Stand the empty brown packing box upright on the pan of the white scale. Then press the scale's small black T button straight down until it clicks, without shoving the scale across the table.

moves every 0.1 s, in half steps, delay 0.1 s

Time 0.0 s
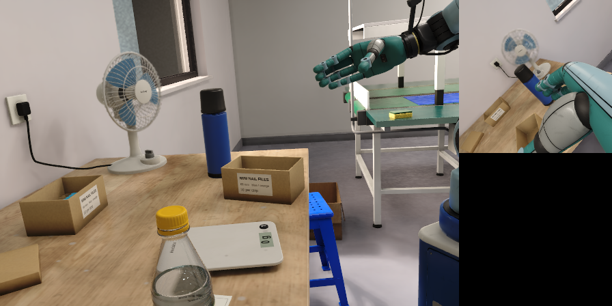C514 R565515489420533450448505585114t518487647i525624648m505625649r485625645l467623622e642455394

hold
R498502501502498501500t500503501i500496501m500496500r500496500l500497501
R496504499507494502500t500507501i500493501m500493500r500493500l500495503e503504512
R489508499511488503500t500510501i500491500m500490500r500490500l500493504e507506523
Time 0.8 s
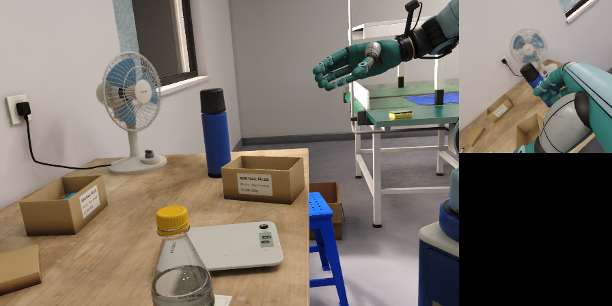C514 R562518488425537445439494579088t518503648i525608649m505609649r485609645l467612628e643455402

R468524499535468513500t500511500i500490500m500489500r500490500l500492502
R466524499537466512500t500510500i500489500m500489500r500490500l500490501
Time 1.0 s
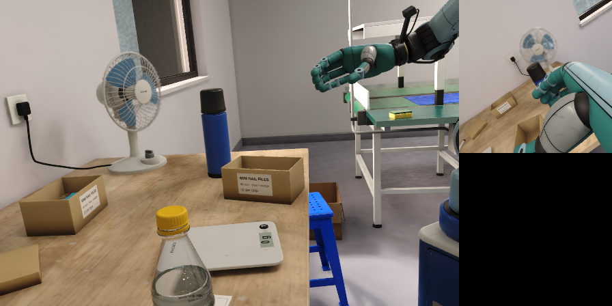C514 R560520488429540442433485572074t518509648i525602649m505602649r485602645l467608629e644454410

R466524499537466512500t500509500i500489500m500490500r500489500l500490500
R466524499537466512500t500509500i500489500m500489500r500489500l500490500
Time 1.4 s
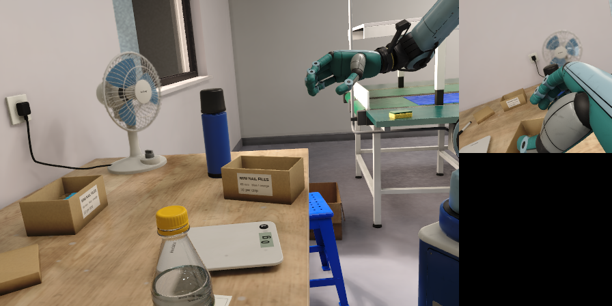C514 R555524488438548439422467553049t518521648i525588649m505588649r485589645l467594630e643452423

R466526497535468513500t500509500i500494500m500495500r500495500l500490500
R465526495535466513500t500503499i500496499r500496500l500495500
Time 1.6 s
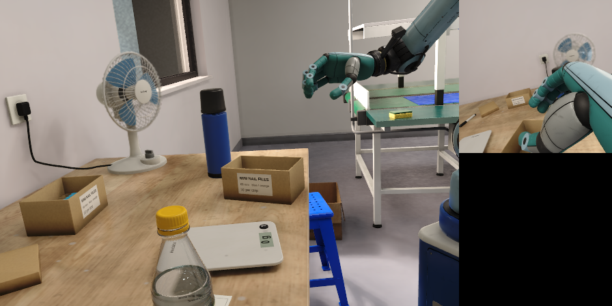C514 R552526488442552438419459542039t518526648i525583649m505583649r485584645l467588630e642452430

R463526496536466510500t501516496i500488498m500493499l500496500
R463526496536466510500t500501500i500499500m500498500
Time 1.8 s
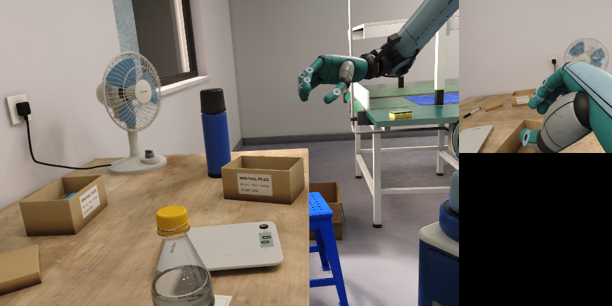C514 R550529487446557438417453530033t518530648i525580649m505581649r485581645l467584630e640452436

R465524495537466512500t500506499i500498499m500498499l500499500
R465526495535466513500t499495502i500505501m500502501
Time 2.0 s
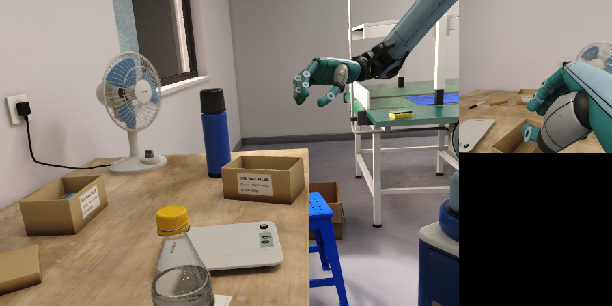C514 R547531487450562439416448516024t518535647i525576649m505578649r485580645l467583630e638453441

R467526495535466513500
R467526495534466511500
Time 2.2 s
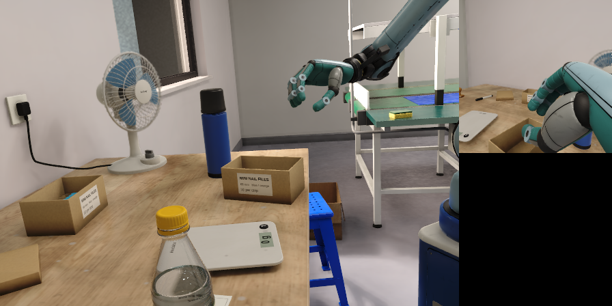C514 R544534487455567441417444500028t518533648i525579649m505579649r485580645l467583630e636453445

R467524495536468510500
R467524495537468512500
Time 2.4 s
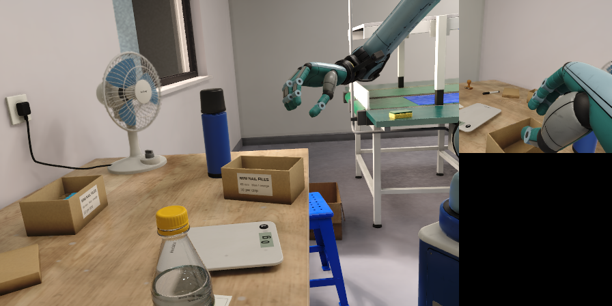C514 R542535486457570443419442489030t518532648i525580649m505580650r485580645l467583630e635454449

R468522497537466512500
R469524494537466512500
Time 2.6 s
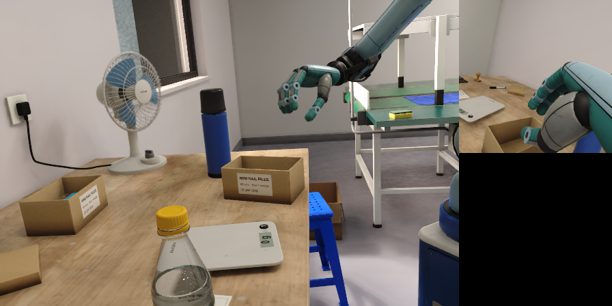C514 R539538486460575447422442476030t518532648i525580649m505580650r485580645l467583630e633455452

R469524494536466510500
R469524494534466511500
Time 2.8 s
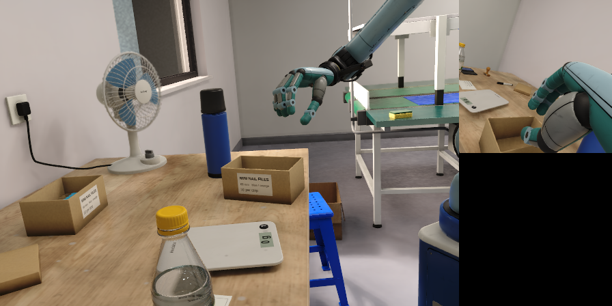C514 R537540486463580452429443460030t518532648i525580649m505580650r485580645l467583630e631455454

R469522494535466513500
R471522494535466513500
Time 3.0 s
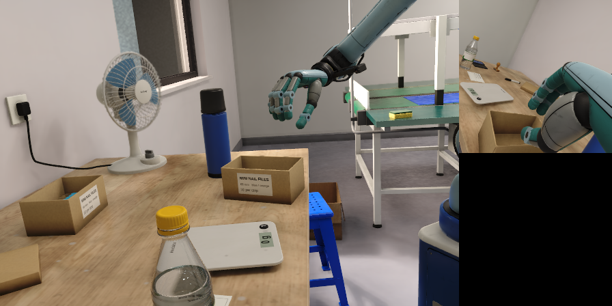C514 R535542486465582456433445450030t518532648i525580649m505580650r485580645l467583630e629456457

R471524494537466512500
R471524494537466512500
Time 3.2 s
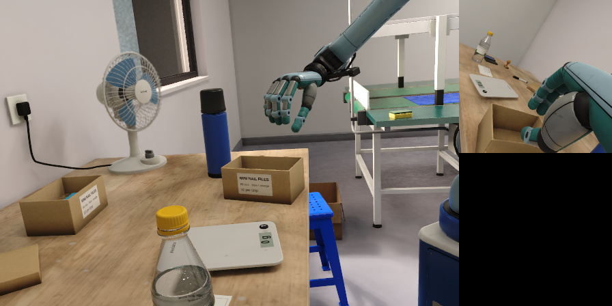C514 R532544485466585461440448439030t518532648i525580649m505580650r485580645l467583630e627456458

R471524494536466510500
R473522493534466511500
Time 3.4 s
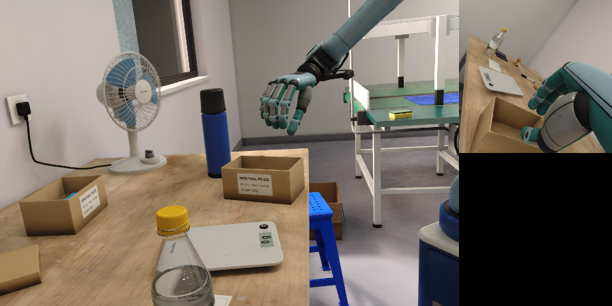C514 R530546485466588466448453428030t518532648i525580649m505580650r485580645l467583630e625457459

R475522493534468511500
R477520494532470511500
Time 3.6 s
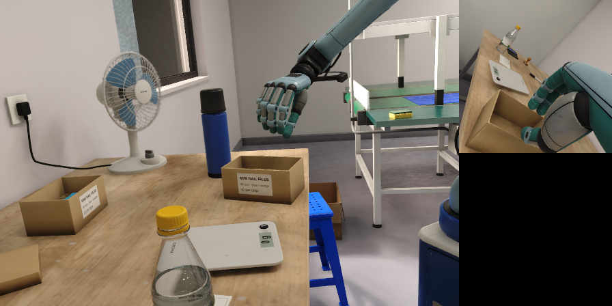C514 R528548485467590472457459420030t518532648i525580649m505580650r485580645l467583630e624457460

R480516495528474511500
R484514496523480508500
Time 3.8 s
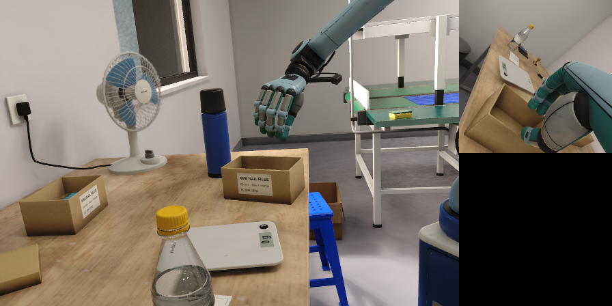C514 R526550485466591478467467412030t518532648i525580649m505580650r485580645l467583630e623457460

R487510498516486506500
R491506498511490503500
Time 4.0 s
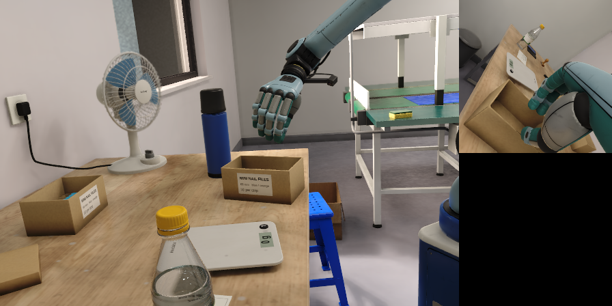C514 R525551485465592481471470409030t518532648i525580649m505580650r485580645l467583630e622458460

hold
hold
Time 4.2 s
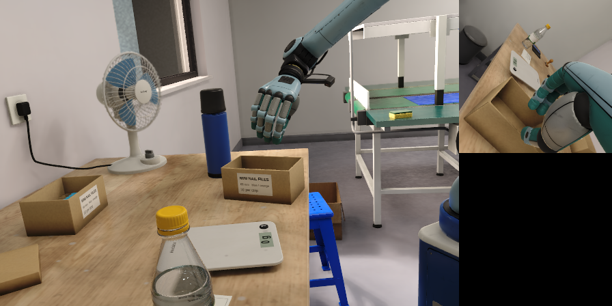C514 R524552485465592483474473407030t518532648i525580649m505580650r485580645l467583630e622458460

hold
R500500500
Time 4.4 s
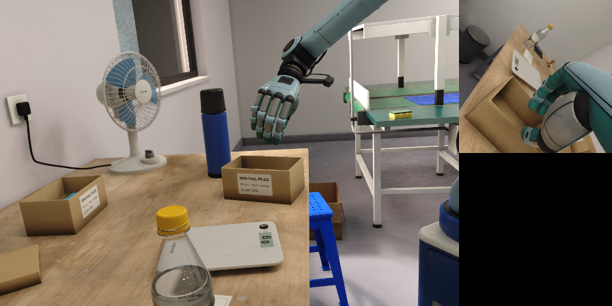C514 R524552485465592483474474407030t518532648i525580649m505580650r485580645l467583630e622458460

R495506506
R488516510t500503500i500498500m500497500r500498500l500498500
R487536512t500506500i500495500m500494500r500495500l500495500
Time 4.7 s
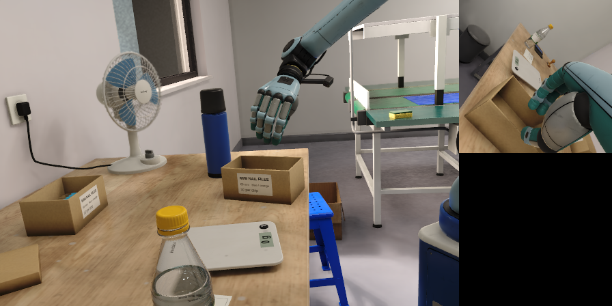C514 R523552485465592483474474407029t518532648i525579649m505579650r485580645l467582630e621458461

R488554510t500506500i500495500r500495500l500495500
R492566507t500505500i500495500m500494500r500495500l500495500
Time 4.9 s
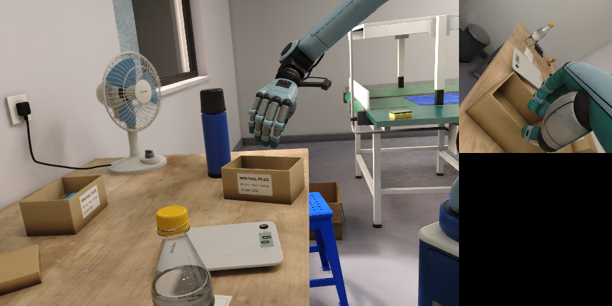C514 R522556486465592483474473407020t518537648i525576649m505575650r485576645l467579630e619459463

R497568503t500505500i500495500m500494500r500495500l500495500
R498558501t500505500i500495500m500494500r500495500l500495500
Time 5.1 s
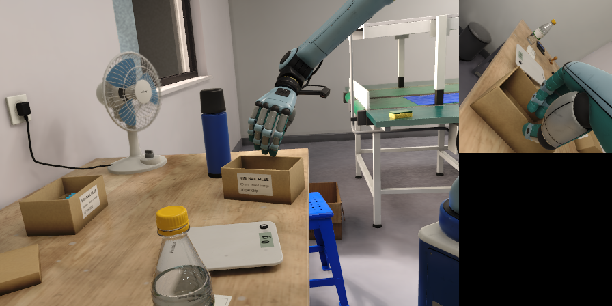C514 R522562486465592483474473407015t518539648i525573649m505571650r485573645l467576630e616461465

R500544500500500500500t500505500i500494500m500494499r500495500l500495500
R500526500t500505500i500494500m500494499r500495500l500495500
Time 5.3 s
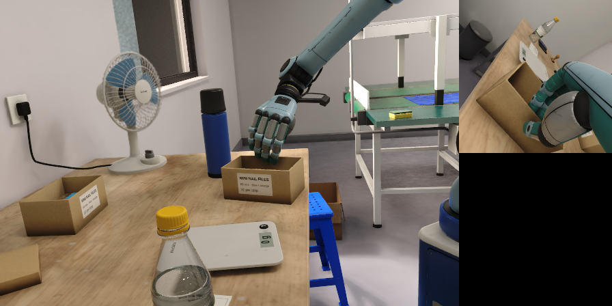C514 R521566487465592483474473407008t518543648i525570649m505567650r485570645l467572630e615462466

Rt500505500i500494500m500494500r500495500l500495500
Rt500505500i500494500m500495500r500495500l501495500
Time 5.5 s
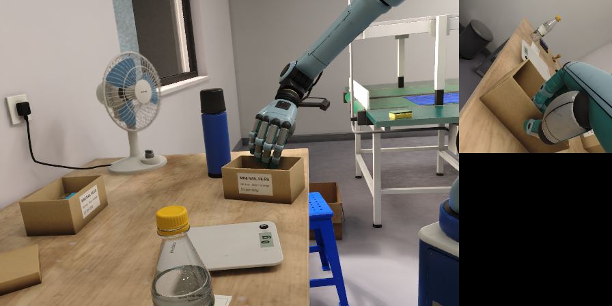C514 R521567487465592483474473407002t518545649i525566650m505564650r485566645l467568630e614462467

Rt500502499i500498499m500500499r500494500l501494500
Rt501506497i500497498m500499498r500494500l500494500
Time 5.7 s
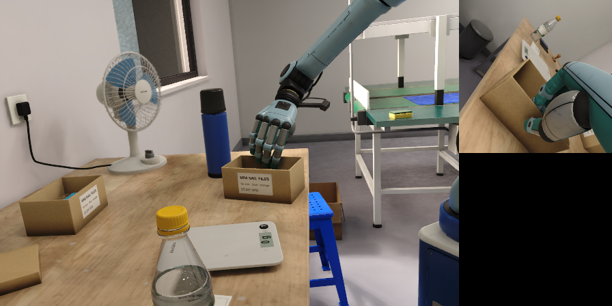C514 R521567487465592483474473407001t518545649i525565650m505563650r485564645l467566630e615462466

Rt501510496i500495497
Rt501511496m500498499r500498499
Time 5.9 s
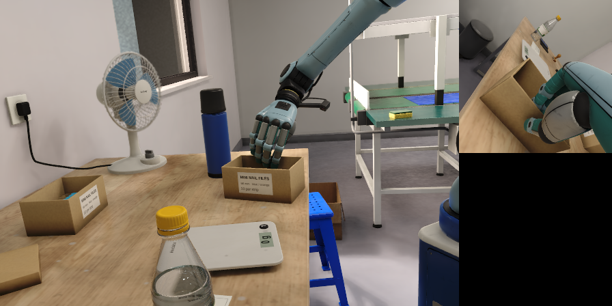C514 R521567487465592483474473407000t518546648i525565649m505564649r485561645l467562630e614462467

Ri499494498m500498499r500497499
R502492499
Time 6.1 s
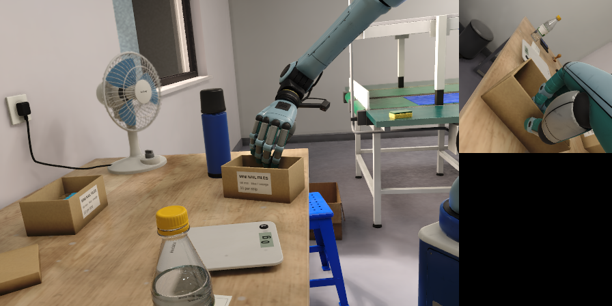C514 R521567487465592483474473407000t518547647i525566649m505564649r485561645l467562630e614462467

R502480499r501498499
R499460498500504500500
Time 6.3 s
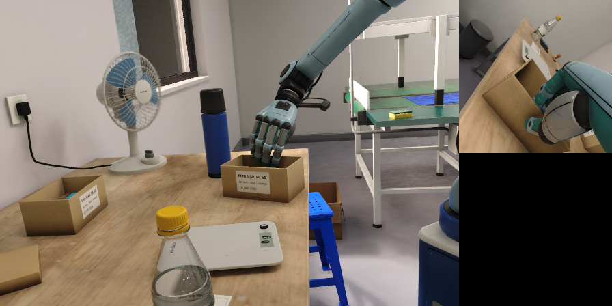C514 R522566486465592483474473407000t518547647i525566649m505564648r485561645l467562630e615462466

R499440496500514500500
R496432478500524500500
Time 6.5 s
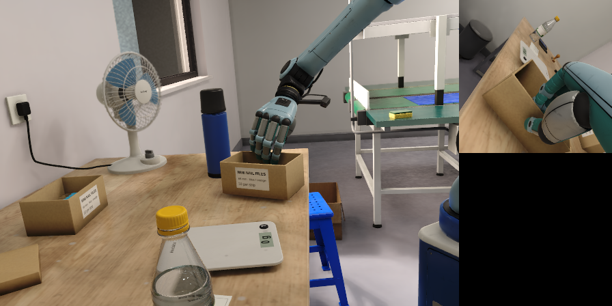C514 R521562486465592484472474408000t518547647i525566649m505564648r486561645l467562630e617461464

R488438451498536501500
R478456419498542501500
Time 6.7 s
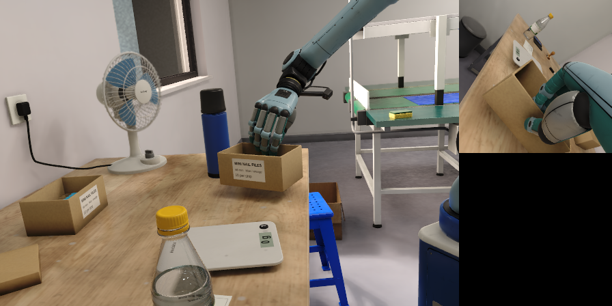C514 R520556482463592488462473412000t518547647i525566649m505564648r486561645l467562630e622459460

R471474392500544500500
R466488375500546500500
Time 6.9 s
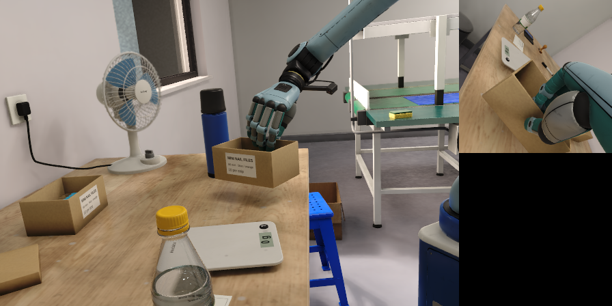C514 R518554476463592492454474415000t518547647i525566649m505564648r486561645l467562630e628457454

R463496367501548502500
R463500365499548502500
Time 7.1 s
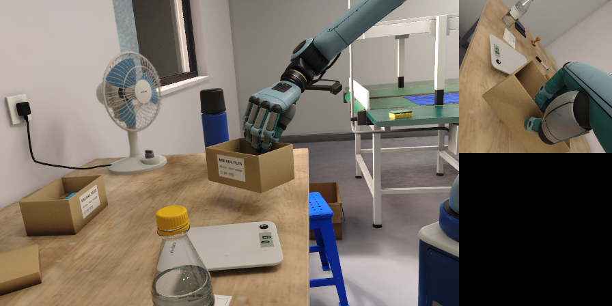C514 R514554464462593498440474424000t518547647i525566649m505564648r486561645l467562630e636457449

R464500363499550502500
R465502364499548502500t500509497
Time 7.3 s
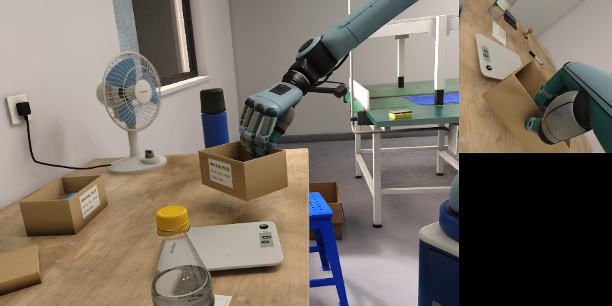C514 R512554456462593502433474430000t518547647i525566649m505564648r486561645l467562630e642457447

R465500364499548502500
R463502367499548502500
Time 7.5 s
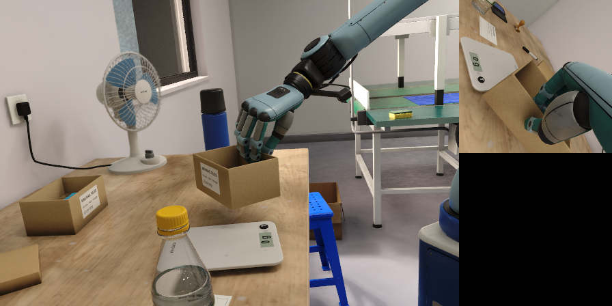C514 R508554443463593508422474443000t518547647i525566649m505564648r486561645l467562630e646457448

R464500369499548502500
R464502369501546502500
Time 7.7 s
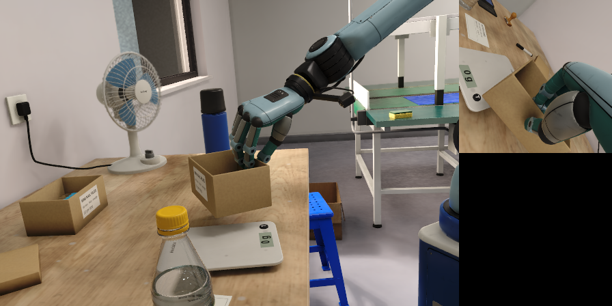C514 R505555433464593513415474454000t518547647i525566649m505564648r486561645l467562630e645456450

R463502371501546502500
R466506377501542502500e419488488
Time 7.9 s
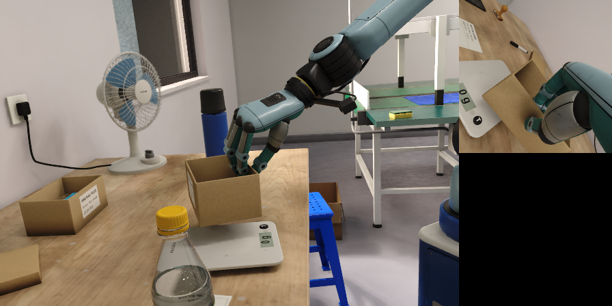C514 R502555423466592518410474465000t518547647i525566649m505564648r486561645l467562630e640453451

R470508390501538502500e422500477
R476510411501530502500e433506471
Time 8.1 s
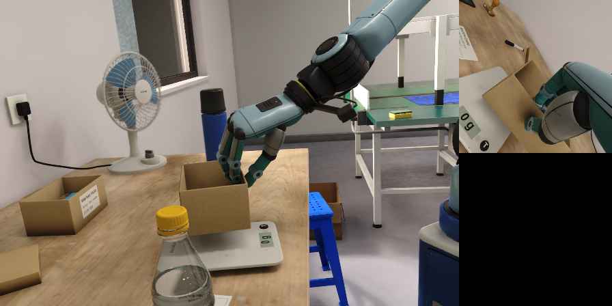C514 R500555414468592521407474475000t518547647i525566649m505564648r486561645l467562630e633452449

R483510434501522502500
R487506456501516502500
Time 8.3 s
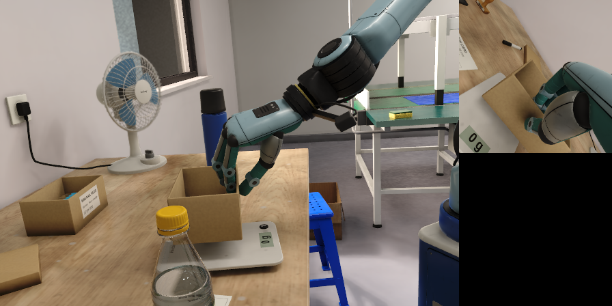C514 R499556410469592523406474479000t518547647i525566649m505564648r486561645l467562630e628453447

R493504475
hold
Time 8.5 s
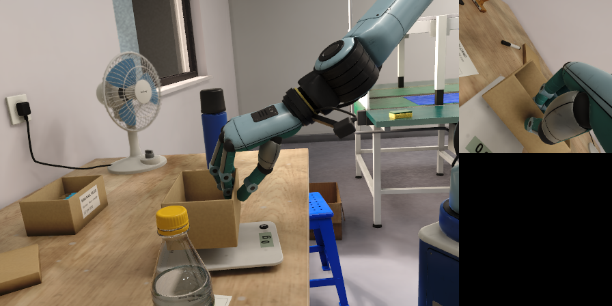C514 R498556407470592525405473483000t518547647i525566649m505564648r486561645l467562630e626453445

R499500496498500501500
hold
